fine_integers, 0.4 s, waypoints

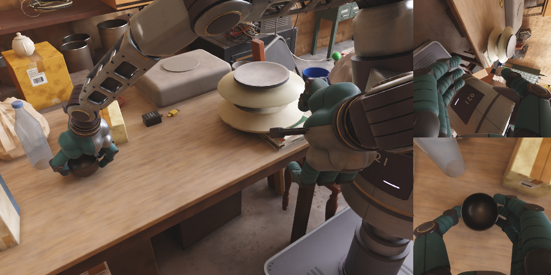R 765 -678 52, 9 -51 -85, -98 -17 0, 95, tips 0 -69 232, 37 42 235, 0 54 234, -37 45 234. L 357 -91 320, -38 -67 -64, -31 -56 77, 109, tips 0 70 232, 37 -67 234, 0 -68 234, -37 -68 234. Camera 847 292 749, -41 -70 -58, -84 54 -5
76528,-67849,5164,20906,-17552,5887,9511,0,-6941,23188,3685,4190,23469,0,5400,23439,-3685,4543,23448,35716,-9127,31953,22028,-5800,-2761,10917,0,6975,23163,3685,-6745,23438,0,-6772,23447,-3685,-6755,23443

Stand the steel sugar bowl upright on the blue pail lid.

71344,-66984,16415,19724,-18631,5528,8055,0,-6011,23176,3685,3577,23362,0,5131,23407,-3685,3889,23343,35731,-9150,31945,22032,-5796,-2759,10994,0,7029,23165,3685,-6743,23438,0,-6770,23448,-3685,-6754,23444
